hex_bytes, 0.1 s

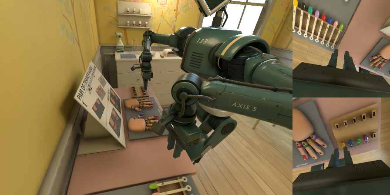R 12 419 859, 1 100 0, -14 0 99, 16. L 100 345 285, 0 100 1, -43 -1 90, 21. Base. Camera 488, 2 50 87, 100 -4 0

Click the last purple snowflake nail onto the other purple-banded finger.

81093A80C81480B7B9DAF800800800800800800CF4800800800
